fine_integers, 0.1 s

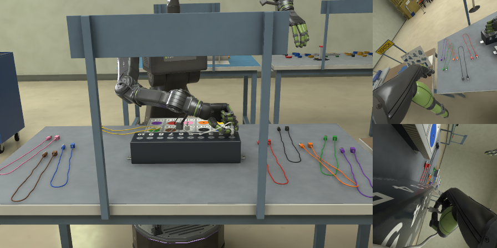R 699 -34 101, 85 29 -44, -30 95 4, 0, tips 17 35 106, 18 57 109, 7 45 63, -10 43 56, -22 42 51. L 406 384 345, 0 0 -100, -100 0 0, 96, tips 15 12 123, 21 -106 124, 4 -106 125, -13 -107 122, -28 -104 102. Base. Camera 1785 -620 530, -89 34 -31, 36 93 -2
69862,-3369,10120,-2785,20128,2338,45,1656,3525,10576,1835,5672,10869,680,4468,6270,-1009,4283,5573,-2194,4181,5052,40567,38388,34525,22208,-22185,-3,9600,1505,1198,12309,2109,-10564,12424,397,-10618,12530,-1254,-10690,12154,-2813,-10439,10221,0,0,0

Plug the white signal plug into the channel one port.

69849,-3552,9056,-2809,20170,2300,0,2200,6377,8526,2535,2923,8519,678,4513,6235,-1023,4280,5555,-2152,4179,5061,40605,38362,34519,22211,-22189,-4,9600,1505,1199,12309,2109,-10564,12424,397,-10618,12530,-1254,-10690,12154,-2813,-10439,10221,2,-1,-2
